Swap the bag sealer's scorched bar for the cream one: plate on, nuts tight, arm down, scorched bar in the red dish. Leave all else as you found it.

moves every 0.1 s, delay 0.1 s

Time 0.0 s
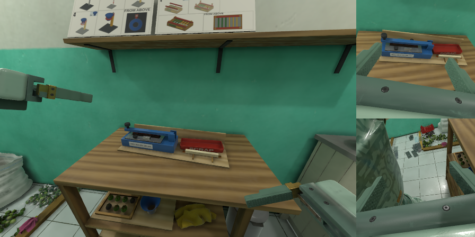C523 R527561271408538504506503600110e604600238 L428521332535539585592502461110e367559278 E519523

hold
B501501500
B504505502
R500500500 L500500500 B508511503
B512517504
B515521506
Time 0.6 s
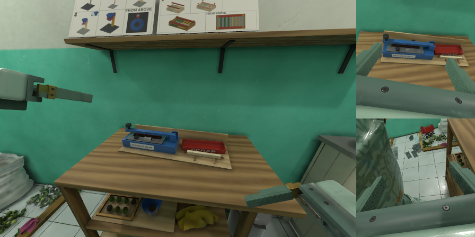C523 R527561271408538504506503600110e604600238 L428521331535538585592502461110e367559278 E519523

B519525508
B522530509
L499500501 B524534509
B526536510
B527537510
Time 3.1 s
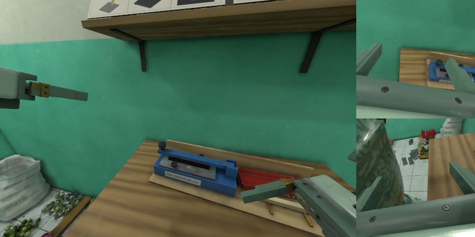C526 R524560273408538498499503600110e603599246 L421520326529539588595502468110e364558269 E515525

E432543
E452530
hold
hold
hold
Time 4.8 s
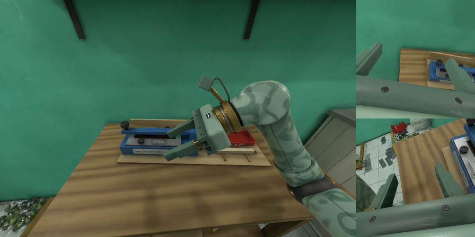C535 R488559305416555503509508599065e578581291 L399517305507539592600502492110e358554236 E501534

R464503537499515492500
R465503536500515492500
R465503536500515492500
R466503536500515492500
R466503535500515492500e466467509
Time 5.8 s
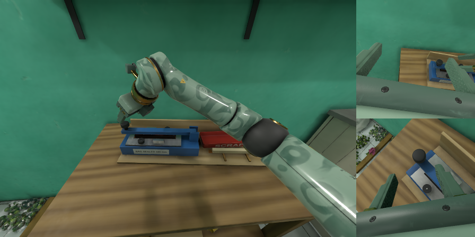C535 R453564344447576537558501581065e543548300 L399517306507539592600502492110e358554236 E501534

R497499504e495494499
hold
R500499500
hold
L500501500499501500500
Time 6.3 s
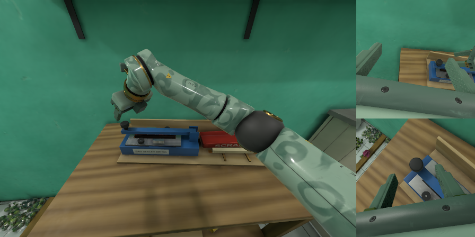C535 R451564346449577538560500580065e541547300 L399517305507539592600502492110e358554236 E501534

L500504503497502498500
L500509508495504497500
L501515512493506495500e502507507
L502520516490508493500e502510510
L503525519488511491500e503510511
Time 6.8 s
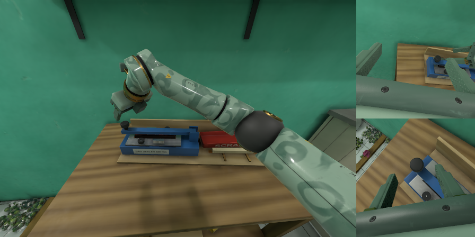C535 R451564346449577539560500580065e541547300 L400522310516546587599495485110e359557238 E501534

L505529522487513490500e503513511
L508533524487514488500e504513512
L511535525486515487500e505513515
L513538525486516485500
L516539526487515484500
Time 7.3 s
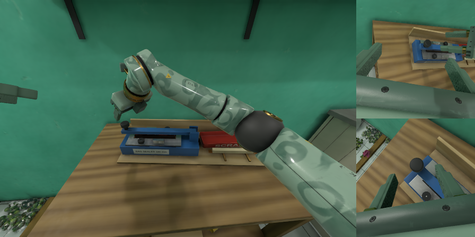C535 R451563346449577539560500580065e541547300 L404539322548559565588468464110e361564246 E501534

L519539526487514484500e508512518
L521540525488513484500e508510518
L521540524489512484500e509510520
L521540523489510485500e510509521
L520538522490508487500e511508520
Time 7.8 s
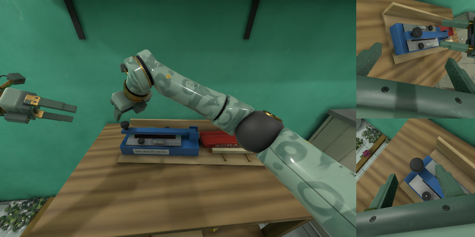C535 R451563346449577539560500580065e541546300 L414560336579551535562435456110e366569257 E501534

L518535519492505489500e510506518
L516533517493503491500e508502516
L514530515494502493500e508502514
L511526513495501495500e508502513
L508521510496501496500e506501510
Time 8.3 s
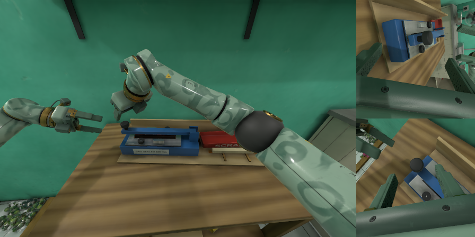C535 R451564346449577539560500580065e541547300 L423579346589540521545419462110e372572265 E501534

L505516507497500498500e504500507
L503510504498500499500e503500504
L502504502e502500503
L501501500
hold
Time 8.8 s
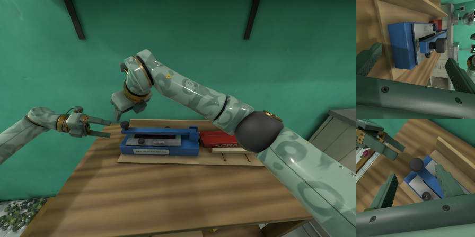C535 R451564346449577539560500580065e541547300 L425585350591537518541416465110e373572268 E501534

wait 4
L501499499
hold
L500499499
L500499499
hold
L500499499499500500460
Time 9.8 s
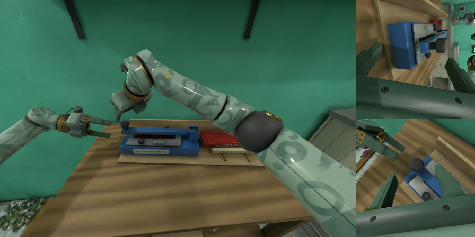C535 R451564346449577539560500580065e541547300 L426585349591537518542416465110e373572268 E501534

R497506502500501503500 L502501499497499497460
R493515506500501505500e501510500 L505503498494498493460
R489520509501501505500e498512499 L507505498492497490460
R488520509501501504500 L509505498490497489460
R487518508500500503500 L509506498489497488468
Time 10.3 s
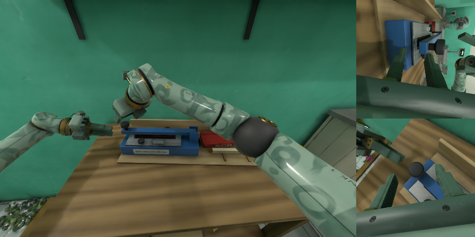C535 R447572349445573540562503579065e540552299 L428587349595528518531408478021e374575267 E501534

R488515507 L509506498489497487500
R491512506e491500498 L509506497489497487500
R493509504e494497499 L510506498489497488500
R496505503e496498499 L513505500491497490500
L516503501494498493500
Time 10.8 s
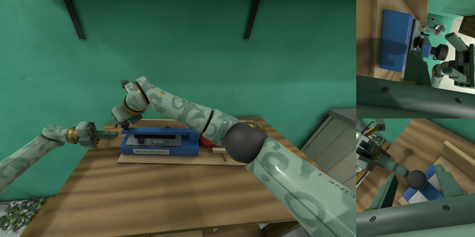C535 R442578353444573540561504579065e535553298 L432590348598511519512401497000e376581266 E501534

L517502501497499496500
L516501502
L514501502
L511500502
L507500501
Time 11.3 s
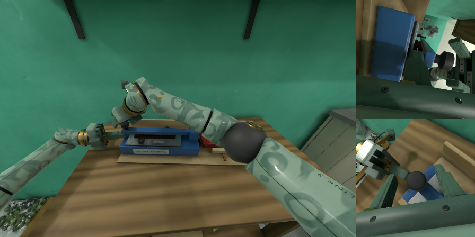C535 R442578353444573540561504579065e535553298 L441591349598507520507400502000e380585267 E501534

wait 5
R500499499
hold
hold
L500495500500500500529
L500492500
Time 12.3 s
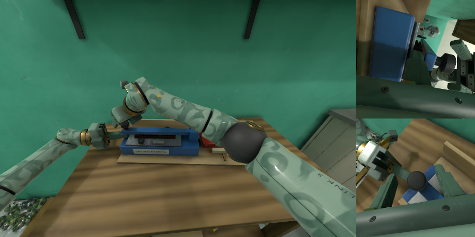C535 R442578353444573540561504579065e535553298 L442591350598507520507400502003e380585267 E501534

L501493500
R500500500
hold
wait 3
R501499500500500500460
R501499500500500500460
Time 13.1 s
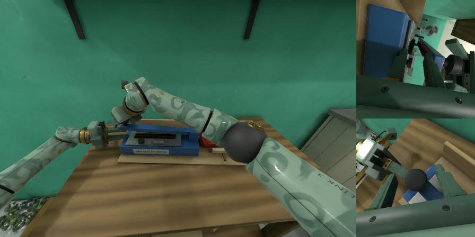C535 R442578353444573540561504579065e535553298 L442589350598507519507400501028e380585267 E501534

R500500499500500500460
R499500499500500500467
hold
hold
R501492499500500503500
R504479499500500508500
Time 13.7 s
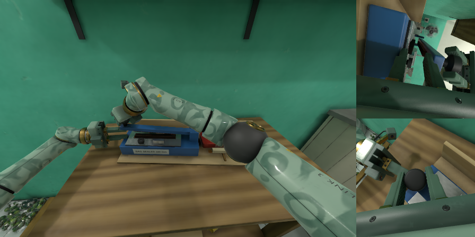C535 R442577353444573540561504579033e536553298 L442589350598507519507400501029e380585267 E501534

R508466499500500513500 L495499498
R512458498499500514500 L485495496500499501500
R517455498498499514500 L482491494499499506500
R521454498497499514500 L488488492497500514500
R524455497497498514500 L495489492496500520500
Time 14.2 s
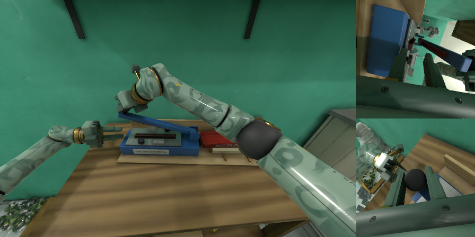C535 R447560352429559539559518579033e546553300 L437587348597510520510401502029e377582265 E501534

R527458497497498514500 L499490492495500522500
R530461497498498513500 L501491492495500522500
R533462496498498513500 L502491492495500523500
R536465496498498513500 L503491493495500523500
R538468496498498512500e524511497 L505491493495500522500
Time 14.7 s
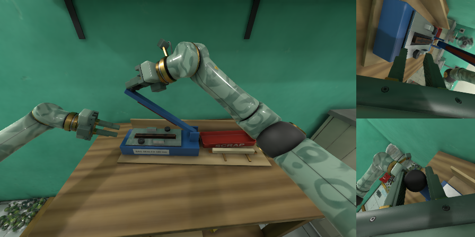C535 R463536351413537533546538580033e562556300 L437582344583553517552415511029e371565267 E501534

R540472496498498512500 L508493493496500522500
R542475497498498512500 L511495493496501522500
R545477497498497512500 L516497494495501522500
R546481496498497512500 L521500496495500522500
R547485496498497512500 L524502496495500522500
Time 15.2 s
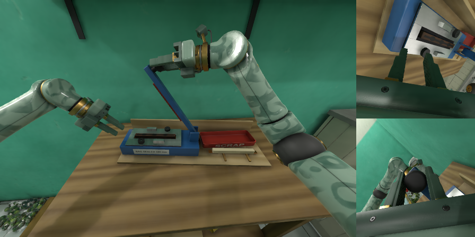C535 R485521350405514527530551581033e574564297 L443580341554583510582445517029e377556279 E501534

R548488497498497512500 L525502496496500523500
R548492497499497512500 L525501496496500523500
R549496496499497512500e515522488 L525501496495500522500
R549499496499497512500 L522501496496500520500
R548503497499497512500 L517500497497500517500
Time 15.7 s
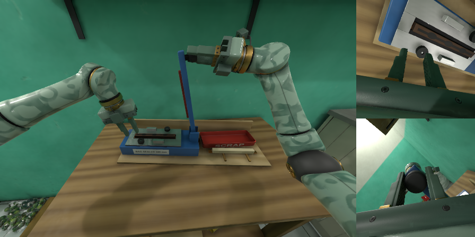C535 R508515348403491521512556582033e582573293 L455582339519598503596481520029e391546292 E501534

R547507497500497511500 L511499497498500511500
R547510497500496511500 L505499498
R541511497500497510500 L501499499
R529511497500498508500
R518508498500499504500
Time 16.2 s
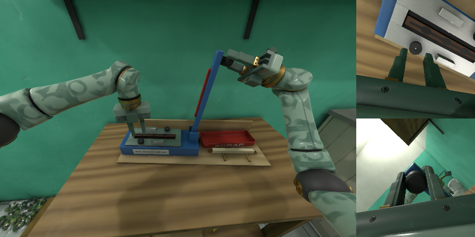C535 R533517347407467514493556583033e587583286 L460583338502600500598498520029e401540297 E501534

hold
R500503499499500499500
hold
hold
hold
R500503498499499499522 L501499499500522501509
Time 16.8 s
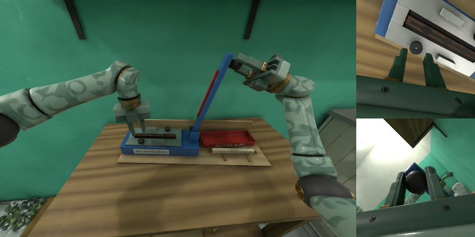C535 R538518346408463513490555583033e588585284 L460582338502600500598498520029e401540297 E501534

R502504498 L501499499500544501500
R512507497 L500499499500552501500
R522511496500500499500 L499499499500553501500
R527517493502499495500e516501490 L500500499500553500500
R526521489504498491500 L500499500500553500500
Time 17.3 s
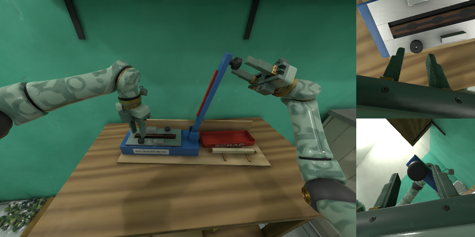C535 R545522345407465513490555583055e591586282 L460582338501600500582499442038e401536296 E501534

R514523486505497487500 L500499500500553501500
R501522485507497484500 L500499499501553501500
R494521485507496482500 L499500499501553501500
R493521485507496482500 L499500499500553501500
R494521485507496482500 L500499500500553501500
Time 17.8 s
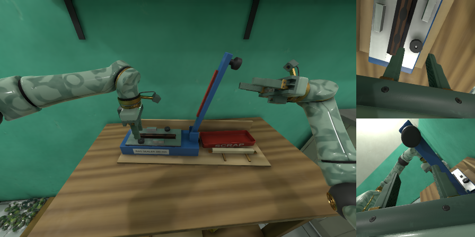C535 R548536337400493504500546589055e603582276 L460583338501600500485501401038e401531295 E501534

R495520486507497482500 L500499500500553501500
R494519486508497483500 L500499499500553501500
R494520485508496483500 L500499499500552501500
R495520486507496482500 L500499500500553501500e501498500
R496520486507497482500 L500499500500549501500
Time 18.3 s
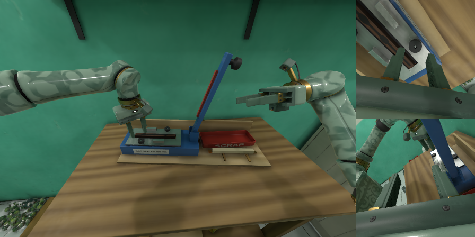C535 R545547329403526499507533594055e609576274 L460582338502600500409502458038e401527295 E501534

R496520486507497483500 L499500499500531500500
R496520486507496483500 L500499499500511500500
R496520487507496483500
R497519487507497483500 L500500500
R497519487508497483500
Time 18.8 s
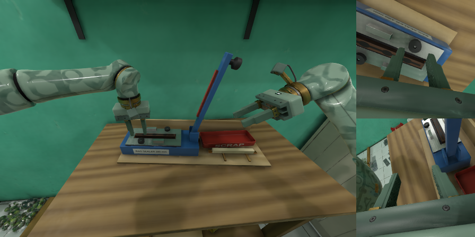C535 R543558322417556498509518598055e614570271 L460582338502600500401502485038e401527294 E501534

R497518487508497483500
R498519487507497482500
R498518487506497483500e501492502
R498515489506497486500
R498511492505497489500
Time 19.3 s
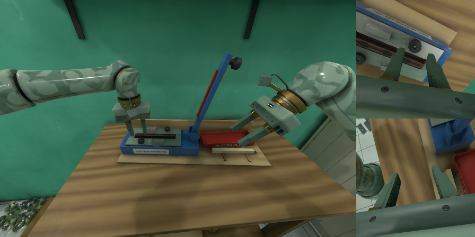C535 R542567316436577502507504600055e616566271 L460582338502600500401502485038e401527294 E501534

R499506495
R500501498501500498500
hold
hold
L501511499499500500500
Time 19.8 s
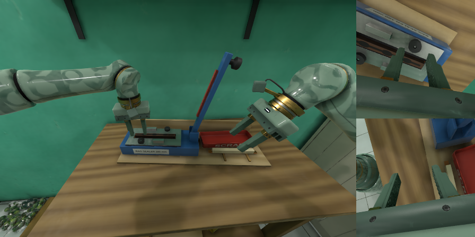C535 R541570314443582503505500600055e616564271 L460582338502600500401502485038e401527294 E501534

R500500499 L503522499
L502526499
L501522499
L500513499
L500504499500501500500
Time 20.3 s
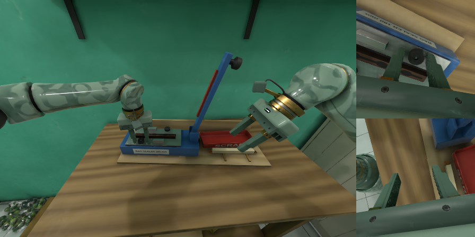C535 R541570314442582503505500600055e616564271 L461593338502600499401502485038e402532296 E501534

hold
hold
L500499499500500500462
hold
hold
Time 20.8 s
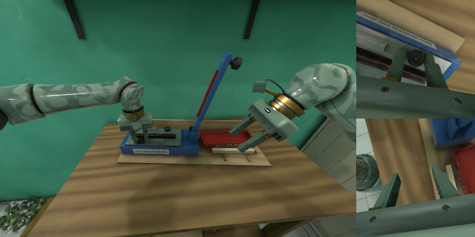C535 R541570314442582503505500600055e616564271 L461593338502600499401501485025e402533296 E501534

hold
L500499500500496500500
L501499500500477500500
L501499500500456500500
L501499500500446500500
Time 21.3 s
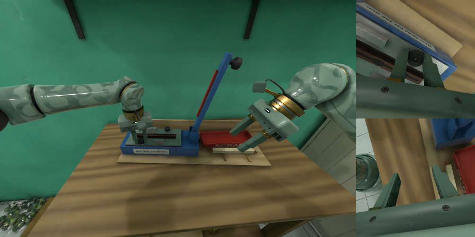C535 R541570314442582503505500600055e616564271 L461593338501600499411501453025e402534296 E501534

L501499500500444500500
L500499499500444499500
L500499499500444499500
L500499499500444499500
L501499499500444499500
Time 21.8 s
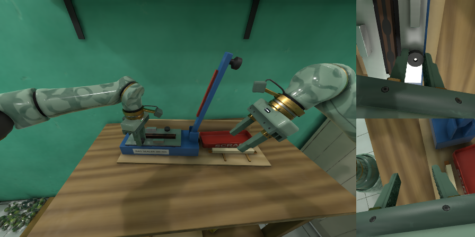C535 R541570314442582503505500600055e616564271 L461593338501600499496499400025e401537296 E501534

L501499499500444500500
L501499498500444500500
L501499498500444499500
R500499499 L501499498500445499500e499513501
L501499498500445500500
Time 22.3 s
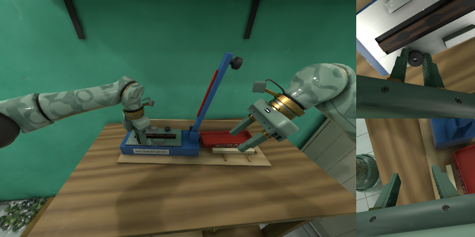C535 R541570314442582503505500600055e616564271 L461593338502600499578498438025e401541297 E501534

L501499497500445500500
L502499497500445500500
L502499497500444500500
L502499497500445500500
L503499497500446499500
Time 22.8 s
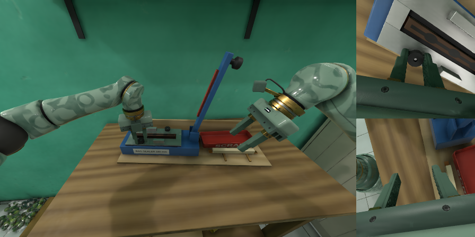C535 R541570314442582503505500600055e616564271 L460593338501600499589499546025e402547297 E501534

L503499497500444499500
L503499497500444499500
L503499497500445499500e504516501
L504499498500445499500e503511500
L504499498500445499500e502506500
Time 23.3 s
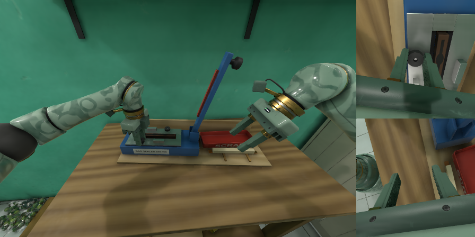C535 R541570314442582503505500600055e616564271 L460593338501600499505501600025e403553298 E501534

L504499498500445499500e501504500
L504499498501445499500e501507500
L504499498501449499500
L504499498501468499500
L503499499500488499500
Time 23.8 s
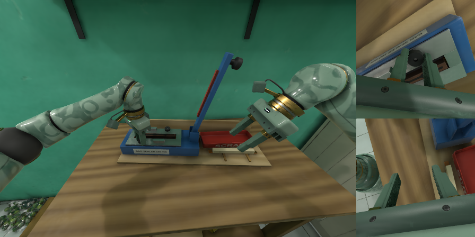C535 R541570314442582503505500600055e616564271 L460593338501600499425501566025e404556298 E501534

hold
hold
L503499499500524499510
L503499499500548499500
L502499499500556499500
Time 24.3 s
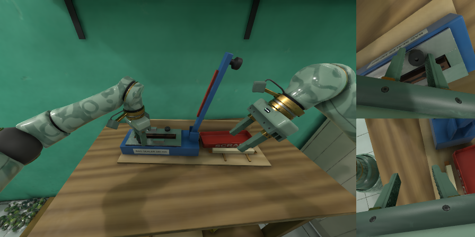C535 R541570314442582503505500600055e616564271 L461593338501600499449502586035e403554298 E501534

L500500499500556500500
L499500499500556500500
L499499500500556500500
L500499500500556500500
L500499500500555500500
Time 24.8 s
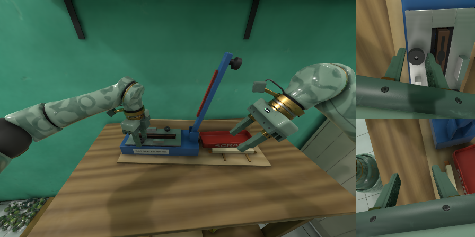C535 R541570314442582503505500600055e616564271 L461593338501600499540501592035e402549298 E501534

L499499499500555500500
L499499499500555500500
L500499500500555500500
L500499500500555500500
L500499499500556500500
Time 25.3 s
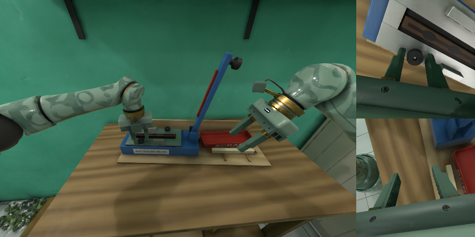C535 R541570314442582503505500600055e616564271 L461593338501600499599499511035e401543297 E501534

L500499499500555500500
L499499500500555500500
L499499500500555500500e501495500
L500499500500556500500
L500500499500555500500
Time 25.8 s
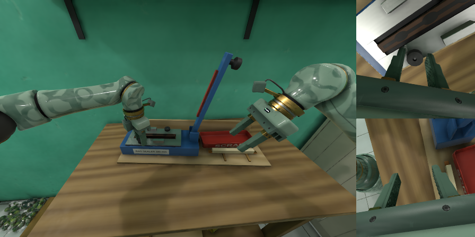C535 R541570314442582503505500600055e616564271 L461593338501600498559498420035e401538297 E501534

L500499499500555500500
L500499499500556500500
L500499500500555500500
L500500500500555500500
L500499500500556500500
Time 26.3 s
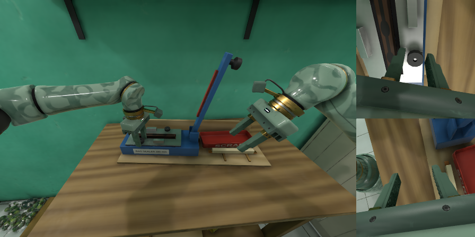C535 R541570314442582503505500600055e616564271 L461593338501600499452499413035e402533296 E501534

L500499499500555500500
L499499499500555500500
L499499500500551500500
L500500499500532500500
L500500499500511500500
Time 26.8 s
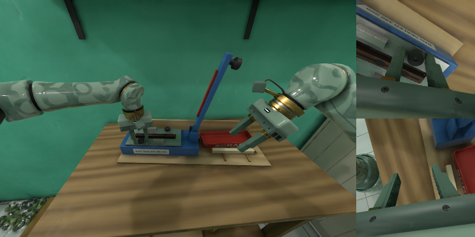C535 R541570314442582503505500600055e616564271 L461593338502600499401501483035e402530296 E501534

hold
L500499500
L500499500500496500465
L500499499500477500500
L500499499500456500500
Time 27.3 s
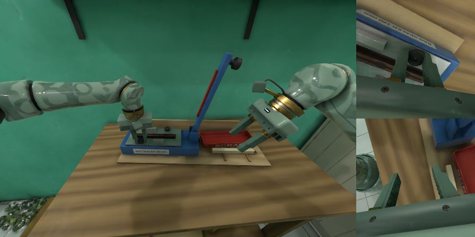C535 R541570314442582503505500600055e616564271 L461593338502600498402501479024e402530296 E501534

L500499499500446500500
L500499499500445500500
L500499499500445500500
L500499499500444500500
L500499499500445500500
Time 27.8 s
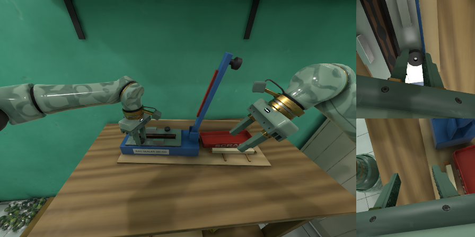C535 R541570314442582503505500600055e616564271 L461593338501600499466499406024e402533296 E501534

L500500499500445500500e498511501
L500500499500445500500
L500500499500444499500
L500500499500445499500
L500500499500445499500
